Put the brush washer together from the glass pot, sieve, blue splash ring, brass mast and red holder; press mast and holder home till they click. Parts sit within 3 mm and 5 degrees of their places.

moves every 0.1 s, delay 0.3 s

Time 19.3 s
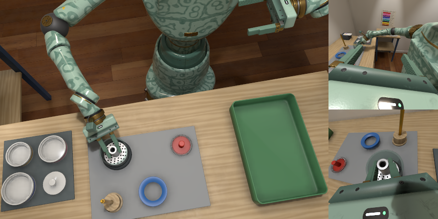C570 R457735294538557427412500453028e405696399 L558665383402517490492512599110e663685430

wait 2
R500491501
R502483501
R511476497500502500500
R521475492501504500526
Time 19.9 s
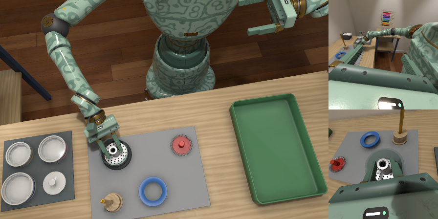C570 R457736294538557428412500453037e405697400 L558665383402517490492512599110e663685430

R532480484501508500500
R539487478500513500540
R542495475499516500525
R541501474499517500527 L500499501
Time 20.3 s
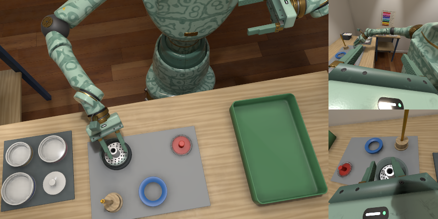C570 R463726292535558427410500457058e407695397 L558665383402517490492512599110e663685430

R539508473499518500500
R535516473500518501500
R526524475500516501500
R517529478500513500500
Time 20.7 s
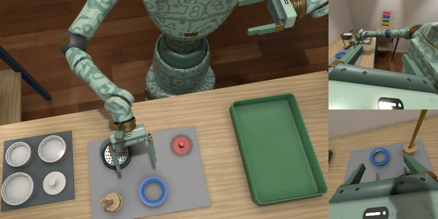C570 R480725281518557420403500478109e422700383 L558665383402518490492512599110e663685430

R508527484499508500500
R504522490499504500500
R501514495
R500507498
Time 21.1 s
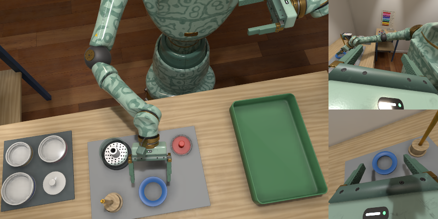C570 R489735270501558418400500499109e443706374 L558665383402517490492512599110e663685430

hold
hold
R500500501
hold
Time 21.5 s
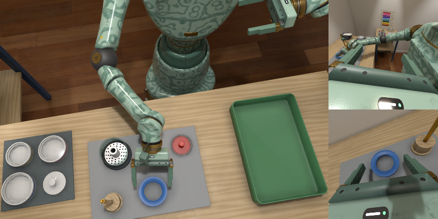C570 R490740268499557418400500501109e448707373 L558665383402517490492512599110e663685430

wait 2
R500506496
R500513492
R500517490
R500517489
R501515491
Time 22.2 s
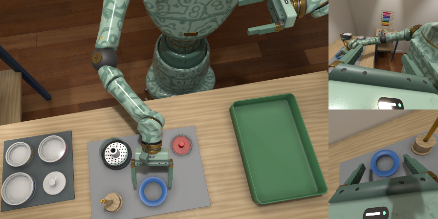C570 R490741268500557418400500500109e448708373 L558665383402517490492512599110e663685430

R500511493
R500505496
R500501499
hold
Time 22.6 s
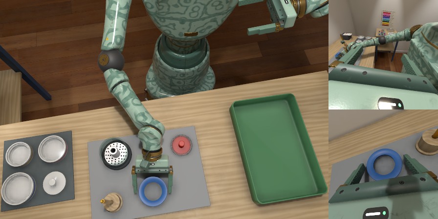C570 R490748263500557418400500500109e455708371 L558665383402517490492512599110e663685430

R499500501500500500488
hold
hold
hold
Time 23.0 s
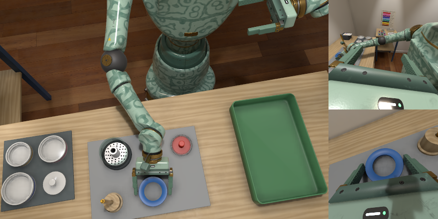C570 R490750262500557418400500500109e456708371 L558665383402517490492512599110e663685430

R500499500500500500495
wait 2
R499490502
R497479503
R494464506500498500500
R491455509500496500500
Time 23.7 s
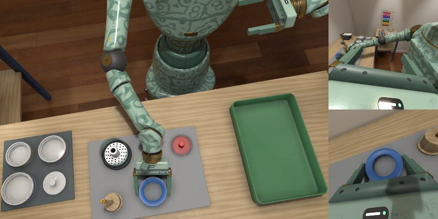C570 R490750262500557418400500500101e456708371 L558665383402517490492512599110e663685430

R485452515500495500500
R478457520500494500500
R470467527500493500500
R465480533501493500500
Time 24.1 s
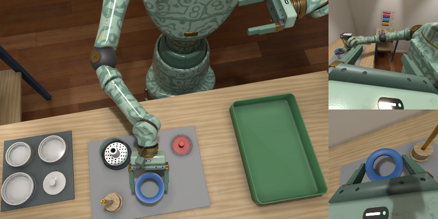C570 R487734265502557418400500497101e448705371 L558665383402517490492512599110e663685430

R462490537501494500500
R461497537501494500500
R462502536500494500500
R466504532500495500500
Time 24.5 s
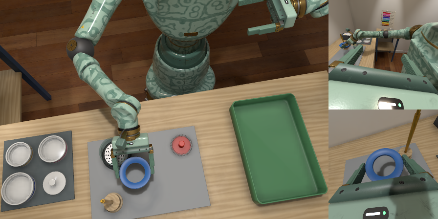C570 R475722277510557418401500488101e429700378 L558665383402517490492512599110e663685430

R473505526501497500500
R480505519
R489503511500499500500
R494502505
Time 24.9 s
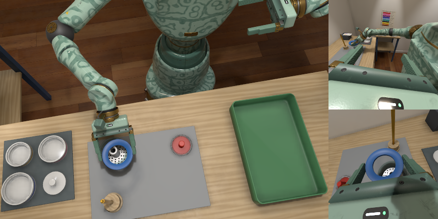C570 R460723291516557419402499481101e410697393 L558665383402517490492512599110e663685430

hold
hold
R500499500
hold
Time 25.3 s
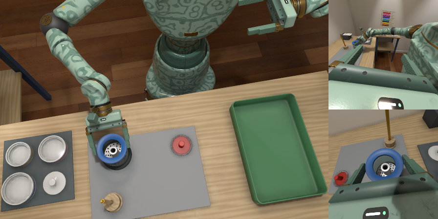C570 R456725295517558420402499479101e405695399 L558665383402517490492512599110e663685430

R500500500
R500505500
R500510500
R500510500
R499509500
R499507500
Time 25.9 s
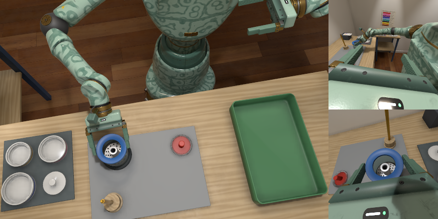C570 R456726295516558420402499479101e405696399 L558665383402517490492512599110e663685430

R500506501500500500510
hold
hold
hold
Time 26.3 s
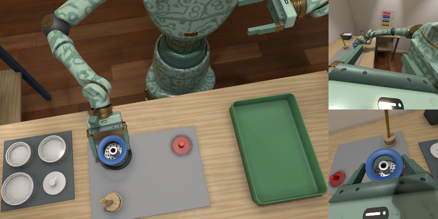C570 R456730295517558420402500479101e406697399 L558665383402517490492512599110e663685430

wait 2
R500491500
R499482497500500500492
R498474484500501500500
R498473470499503500460
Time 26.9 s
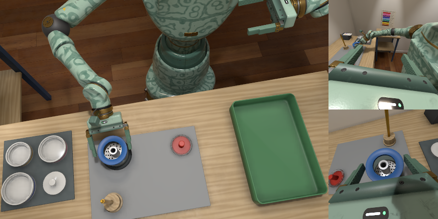C570 R456731295517558420402499479110e406697399 L558665383402517490492512599110e663685430

R499477456498505499460
R499485449497506499474
R499491448496507500500
R499495451496507500500
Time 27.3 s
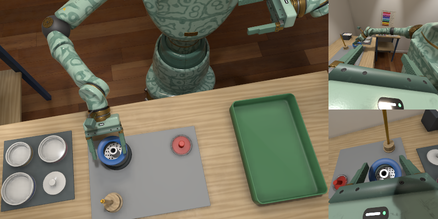C570 R455722289515557419402500481072e408695395 L558665383402517490492512599110e663685430

R499497462
R499498473498502500500
R499499485
R500500493499501500500
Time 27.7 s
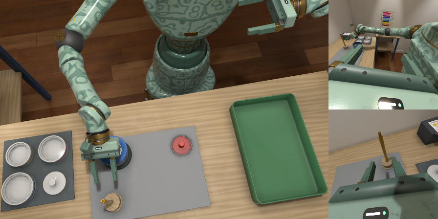C570 R454717268508554416401500490046e422695381 L558665383402518490492512599110e663685430

hold
R500499500
hold
hold
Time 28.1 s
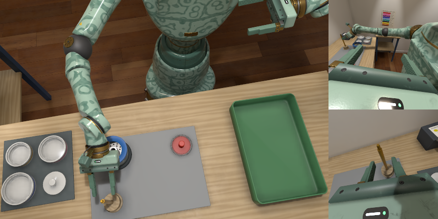C570 R454717260507553415400500492046e429694376 L558665383402517490492512599110e663685430

hold
R500504494
R501508487
R503511482 L500500500
R502511481
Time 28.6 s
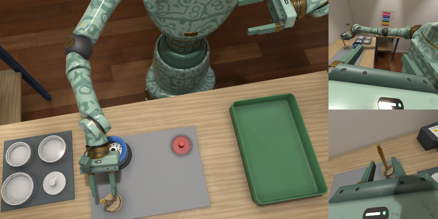C570 R454717259507553415400500492046e429694376 L558665383402517490492512599110e663685430

R501510485
R501507489
R501503494
R500500498
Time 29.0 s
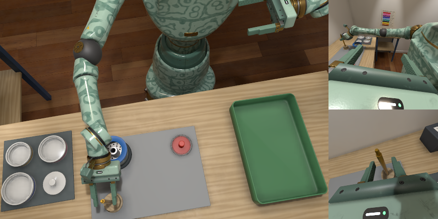C570 R455722252507553415400500492046e437694371 L558665383402517490492512599110e663685430

hold
R499500501500500500460
R500500501500500500460
R500499500500500500466
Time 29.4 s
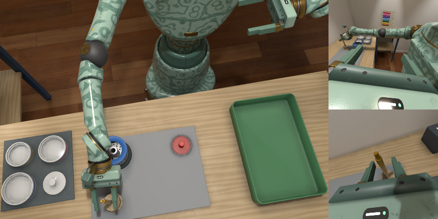C570 R455723250507553415400500492046e443693369 L558665383402517490492512599110e663685430

hold
hold
R500499501
hold
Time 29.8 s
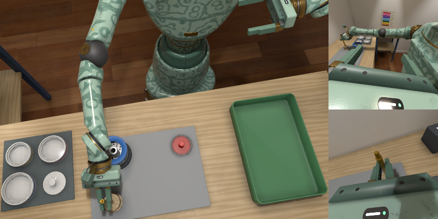C570 R455723250507553415400500492011e443693369 L558665383402517490492512599110e663685430

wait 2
R500491501
R500482501
R500474502
R500471506
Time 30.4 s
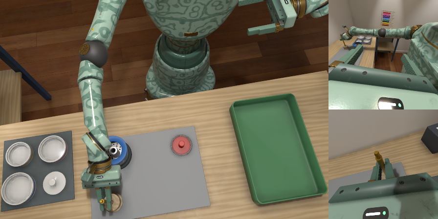C570 R455723250507553415400500492011e443693369 L558665383402517490492512599110e663685430

R501467518500499500500
R500466531500497500500
R500467540500496500500
R501470544501495500500
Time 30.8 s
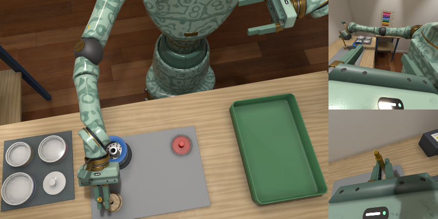C570 R455712252507553415400500492011e440690369 L558665383402517490492512599110e663685430

R502477547501495500500
R502484550500494500500
R501492549500495500500
R501498546501495500500
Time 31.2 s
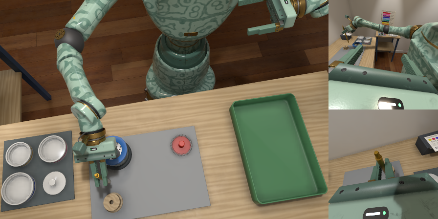C570 R456699268511553416401500487011e423689378 L558665383402517490492512599110e663685430

R501504535
R501507524
R501507513
hold
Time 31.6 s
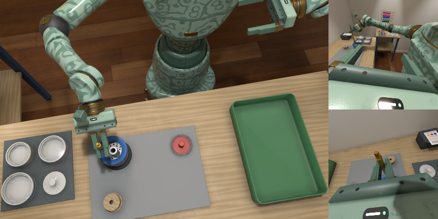C570 R456696287516553416402499480011e410688390 L558665383402517490492512599110e663685430

R501501501
hold
hold
hold
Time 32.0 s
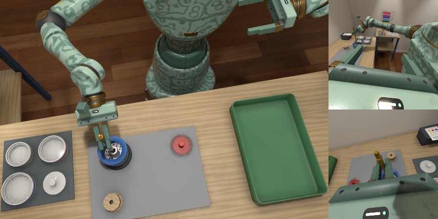C570 R457699292517553417402499480011e406688395 L558665383402517490492512599110e663685430

R499505501
R499511501
R499515501
R500517501
R500522501
R500526501
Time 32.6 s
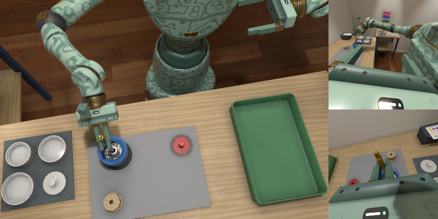C570 R456701292517553417402499480011e406688395 L558665383402517490492512599110e663685430

R499528501
R500527501
R500523501
R500518501
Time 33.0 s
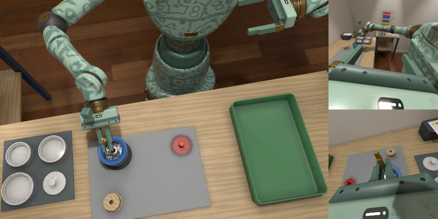C570 R456710292517553417402500480011e406692397 L558665383402517490492512599110e663685430

R500513501
R500510501
R500509501
R499511500
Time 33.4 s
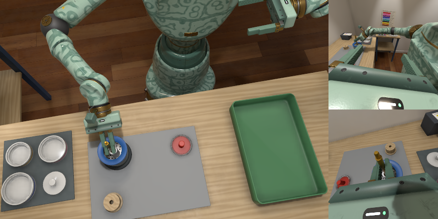C570 R456720292517553417402499480011e406695398 L558665383402517490492512599110e663685430

R499512500
hold
R499507499
R499503499
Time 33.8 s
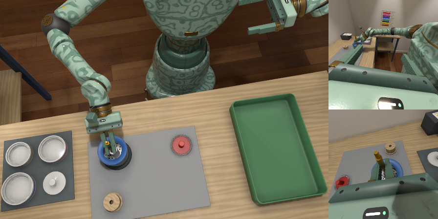C570 R456721292517552416402499480011e406696398 L558665383402517490492512599110e663685430

R499501499
R500499500
R500498501
hold
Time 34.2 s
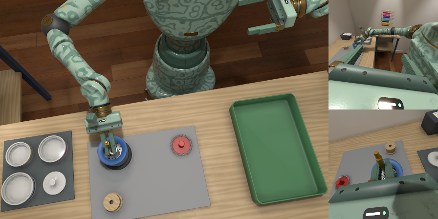C570 R456721292517552416402500480011e406696398 L558665383402517490492512599110e663685430

hold
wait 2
R499495500
R499491500
R500487501
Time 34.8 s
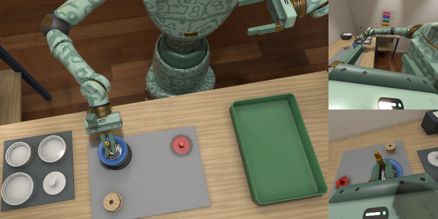C570 R456721292517553417402500480011e406695398 L558665383402517490492512599110e663685430

R500487501
R500490500
R500494500
hold
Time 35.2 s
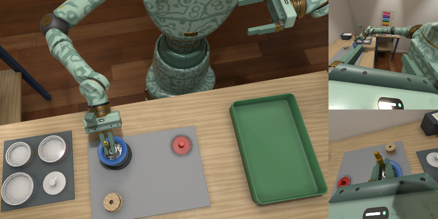C570 R456718292517553417402499480011e406694398 L558665383402517490492512599110e663685430

hold
hold
R500506501
R500512501501500500500
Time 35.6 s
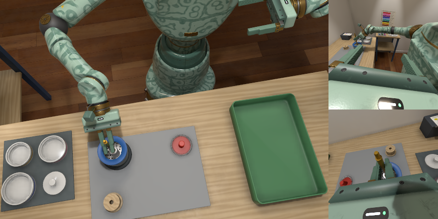C570 R456715292517553417402499480011e406693397 L558665383402517490492512599110e663685430

R500514500
R500512500
R500511501
R500510501
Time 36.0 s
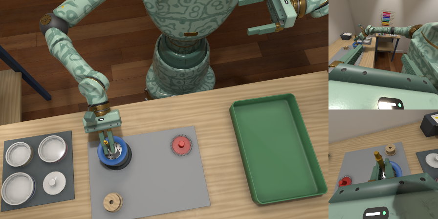C570 R456718292517553417402500480011e406694397 L558665383402517490492512599110e663685430

R499510501
R499512500
R499513500
R499512499
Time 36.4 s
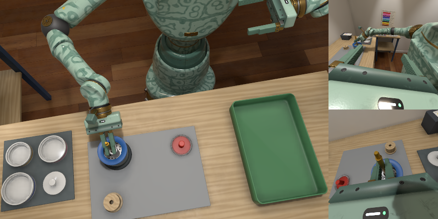C570 R456721292517553417402500480011e406696398 L558665383402517490492512599110e663685430

R499507499
R499502499
R500500500
R500498500
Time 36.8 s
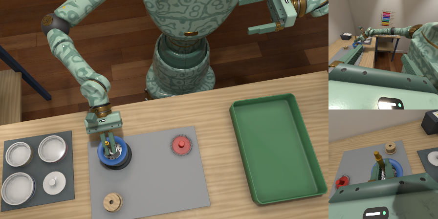C570 R456721292517552416402500480011e406696398 L558665383402517490492512599110e663685430

R500497501
hold
hold
hold
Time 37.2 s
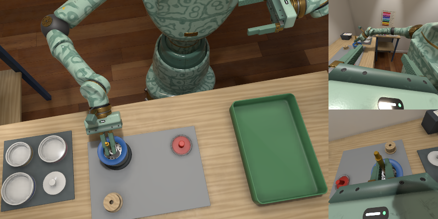C570 R456721292517554417402500480011e406695397 L558665383402517490492512599110e663685430

R500494500
R500487500
R500477501
R500471501
R500468500
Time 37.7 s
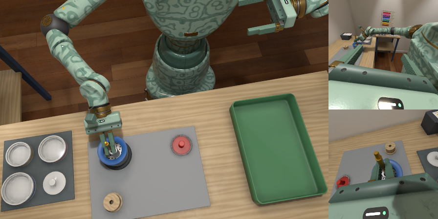C570 R456719292517554417402500480011e406695397 L558665383402517490492512599110e663685430

R500469500
R500473500
R500479500
R500487500
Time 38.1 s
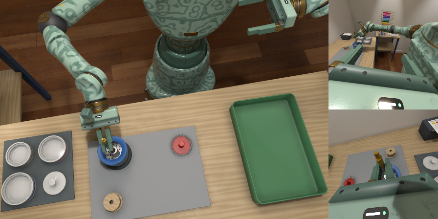C570 R456708292517554417402500480011e406691396 L558665383402517490492512599110e663685430

R500493500
hold
hold
hold
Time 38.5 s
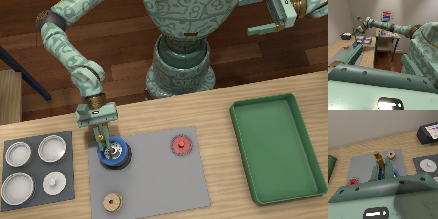C570 R456700292517554417402500480011e406688395 L558665383402517490492512599110e663685430

R500503502
R501507502
R500513501
R500519501
R500525501
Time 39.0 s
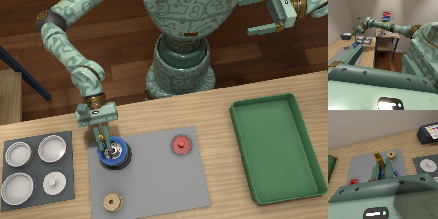C570 R456701292517554417402500480011e406688395 L558665383402517490492512599110e663685430

R500529501
R499530501
R499529501
R500522501
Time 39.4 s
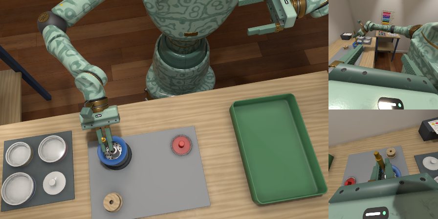C570 R456710292517554417402500480011e406691396 L558665383402517490492512599110e663685430

R500515501
R500507501
hold
hold
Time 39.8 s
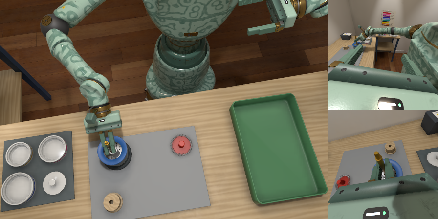C570 R456721292517554417402500480011e406695398 L558665383402517490492512599110e663685430

hold
R500503500
R500504500
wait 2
R500507500
R500509500
R499510500
R499511500
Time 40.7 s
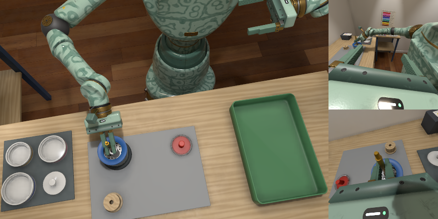C570 R456721292517553417402499480011e406695398 L558665383402517490492512599110e663685430

hold
hold
R500508499
R500504499
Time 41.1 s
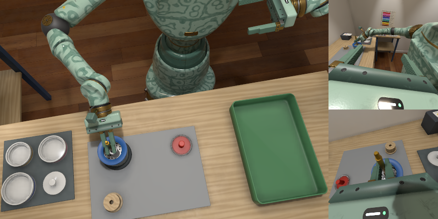C570 R456721293517552416402500480011e406696398 L558665383402517490492512599110e663685430

R500502499
R499500500
hold
R500499501
R500499500
